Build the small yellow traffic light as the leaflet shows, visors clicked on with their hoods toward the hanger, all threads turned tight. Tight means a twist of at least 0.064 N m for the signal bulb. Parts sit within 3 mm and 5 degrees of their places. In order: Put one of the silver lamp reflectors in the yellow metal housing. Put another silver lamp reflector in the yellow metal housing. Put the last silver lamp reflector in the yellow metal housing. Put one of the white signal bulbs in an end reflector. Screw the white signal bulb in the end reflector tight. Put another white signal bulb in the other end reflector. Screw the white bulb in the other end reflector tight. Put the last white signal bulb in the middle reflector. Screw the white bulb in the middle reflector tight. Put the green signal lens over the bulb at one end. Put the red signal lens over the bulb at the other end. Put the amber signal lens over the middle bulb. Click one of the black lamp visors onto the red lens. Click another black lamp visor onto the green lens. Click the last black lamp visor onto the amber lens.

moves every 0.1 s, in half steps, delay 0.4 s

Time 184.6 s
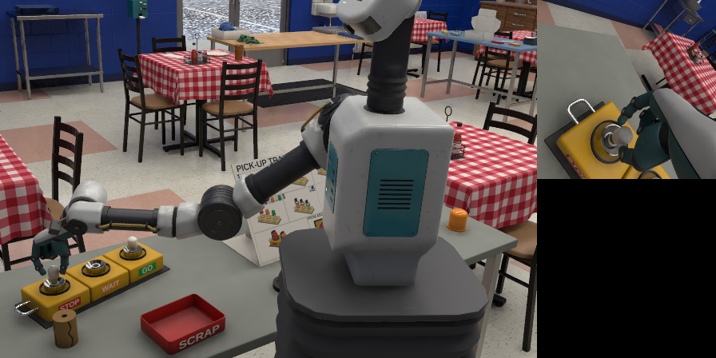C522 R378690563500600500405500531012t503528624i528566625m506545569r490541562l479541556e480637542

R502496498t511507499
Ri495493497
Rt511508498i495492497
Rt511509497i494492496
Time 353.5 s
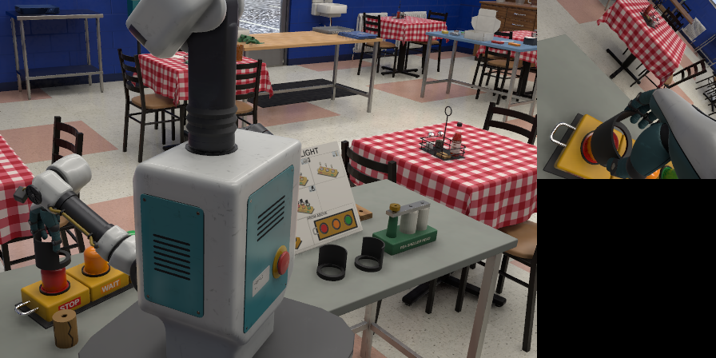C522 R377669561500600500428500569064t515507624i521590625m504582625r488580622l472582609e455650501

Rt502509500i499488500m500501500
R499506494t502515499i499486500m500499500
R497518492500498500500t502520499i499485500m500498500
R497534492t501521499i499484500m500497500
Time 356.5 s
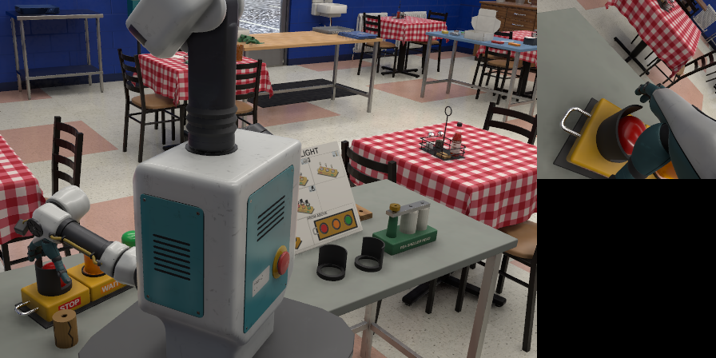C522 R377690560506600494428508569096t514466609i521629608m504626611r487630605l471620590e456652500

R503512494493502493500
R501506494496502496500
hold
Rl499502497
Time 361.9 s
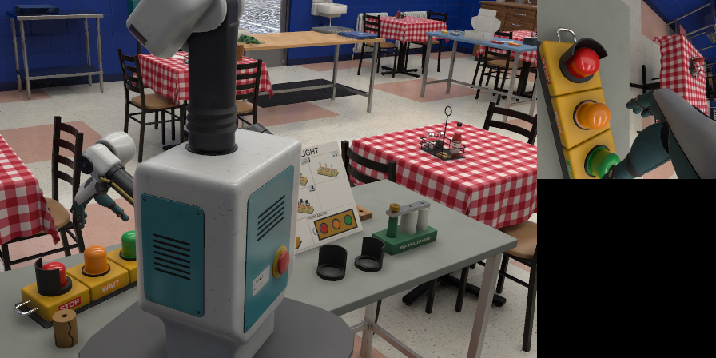C522 R405665587522591534402521505096t515488623i521603625m504603625r488604622l472602603e473646526

R540476536513468505500
R529482525508476503500
R515488512504488502500
R504494504502496502500
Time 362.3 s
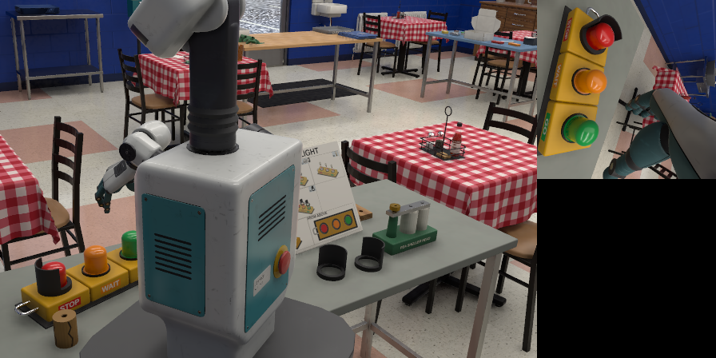C522 R418658602502584554407522470092t515494625i521601626m504602626r488604622l472602603e501636542

hold
hold
hold
hold
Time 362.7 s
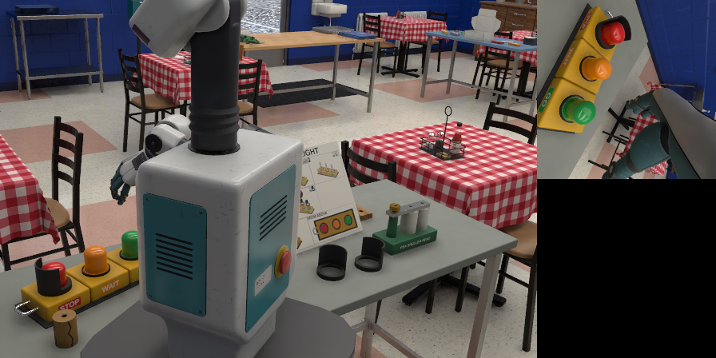C522 R423655606493581559412522459096t515491624i521602625m504603626r488604622l472602603e509630546

hold
B499499501
B496497501
B494494502
B491492503
B489490504
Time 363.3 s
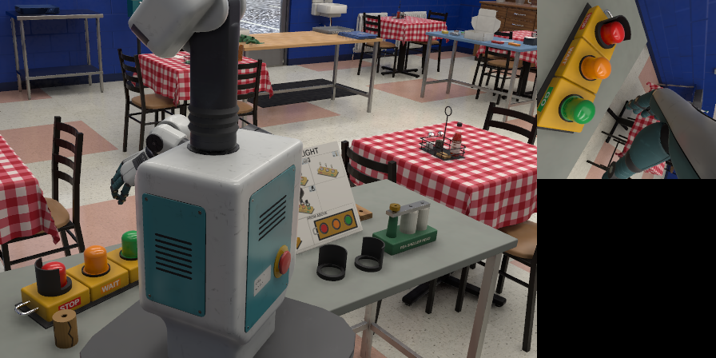C522 R423655607492580559412522459096t515491624i521602625m504603626r488604622l472602603e509630546

B487488505
R502496496 B485485506
B482483507
B480482507
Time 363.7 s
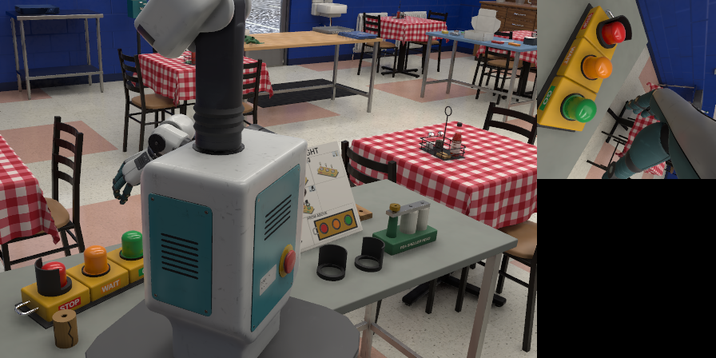C522 R425655607492581559412522458096t515491624i521602625m504603626r488604622l472602603e513630548

B478480508
B477478508
B475476509
B473475510
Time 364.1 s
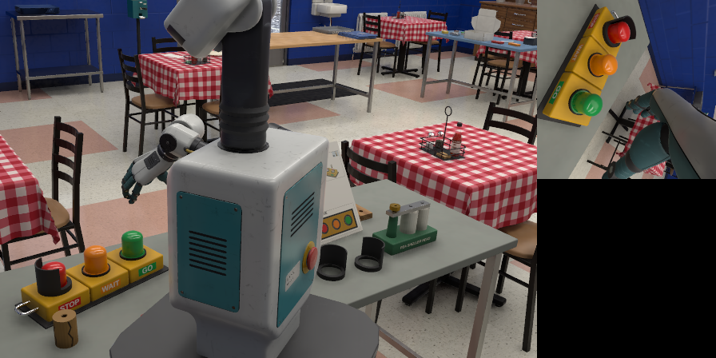C522 R431655609491581559413522456096t515491624i521602625m504603626r488604622l472602603e520630551

B472474511
B471473511
B469471511
B468470511
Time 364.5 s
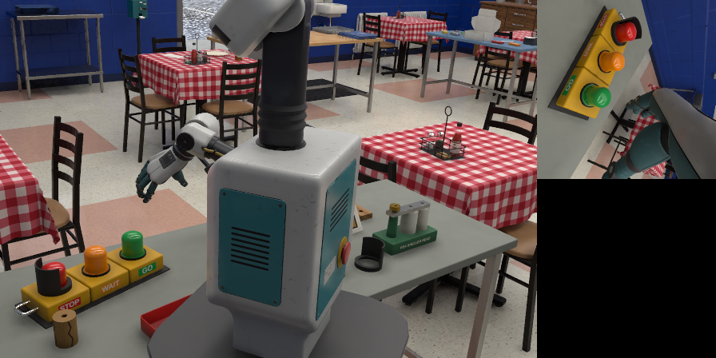C522 R440655612489580558414522454096t515491624i521602625m504603626r488604622l472602603e531630557

B468470512
B467469512
B466468513
B465467513
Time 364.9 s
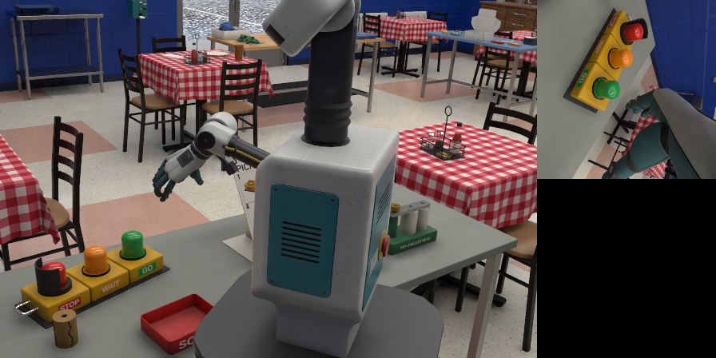C522 R451655616487580558415522451096t515491624i521602625m504603626r488604622l472602603e544630564

B465467513
B466468512
B466468512
B466469513
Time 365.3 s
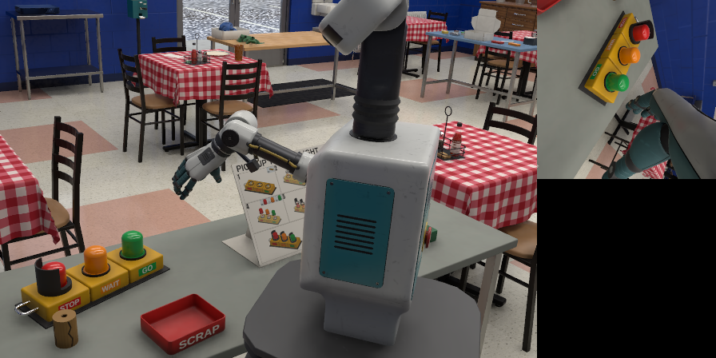C522 R462655620485580558417522449096t515491624i521602625m504603626r488604622l472602603e555630570

B467469513
B467469512
B468470511
B469471511
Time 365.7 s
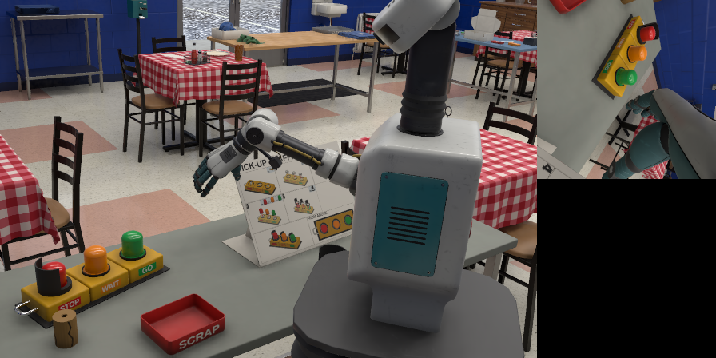C522 R476655627483580557419522445096t515491624i521602625m504603626r488604622l472602603e572630582

B471472511
B472473511
B473474510
B475477509
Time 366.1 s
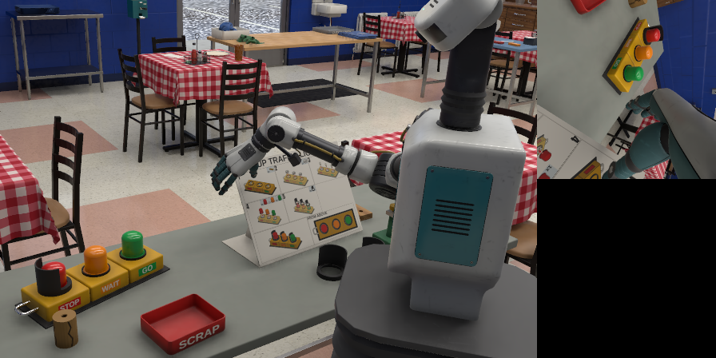C522 R488655632481580556421522442096t515491624i521602625m504603626r488604622l472602603e585630591

B476478509
B478480508
B480481508
B482483507
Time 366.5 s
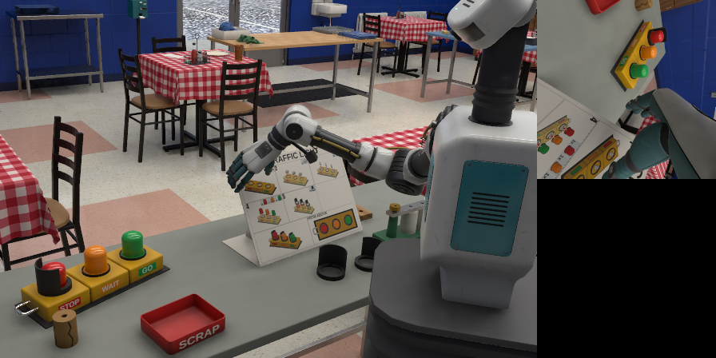C522 R497655637479580556423522440096t515491624i521602625m504603626r488604622l472602603e596630599

B484485506
B486487505
B488490504
B491492503
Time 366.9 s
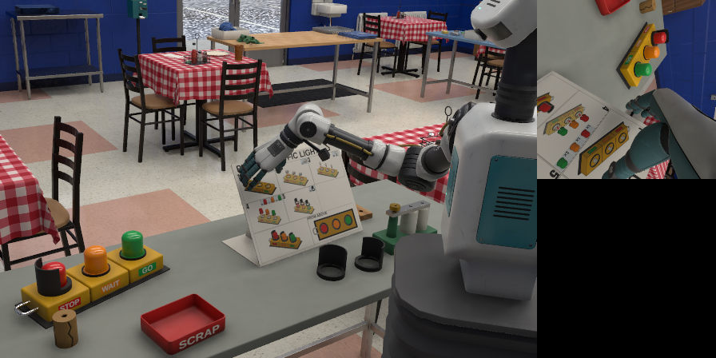C522 R504655641478580555425522438096t515491624i521602625m504603626r488604622l472602603e603630605

B494494502
B496496502
hold
hold
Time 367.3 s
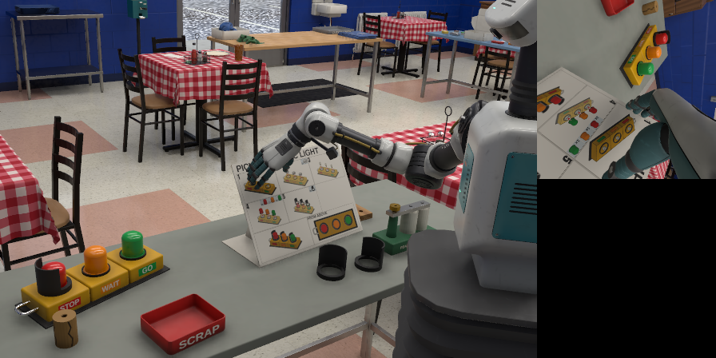C522 R509655644477581555426522437096t515491624i521602625m504603626r488604622l472602603e608630609

hold
R516512500497494492500
R539530506492486485500
R566546511487476477500
